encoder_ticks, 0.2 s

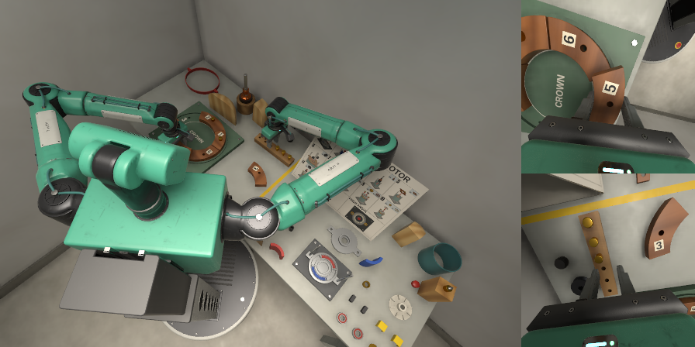R joints 103 57 -114 116 -90 75 8, 513 -284 85, 0 1 -100, -77 64 0, 33. L joints 91 36 -101 124 85 -81 -37, 442 107 79, 0 0 -100, -82 57 0, 48. Torso joints 567. Base. Camera -146 -245 1015, 47 0 -88, 8 -100 4
3217,2696,750,3367,1028,2896,2133,33,3083,2463,899,3455,3011,1128,1627,48,567,0,0,2048

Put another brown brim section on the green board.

3214,2726,746,3364,1021,2899,2103,33,3075,2490,892,3440,3002,1135,1590,39,567,0,0,2048
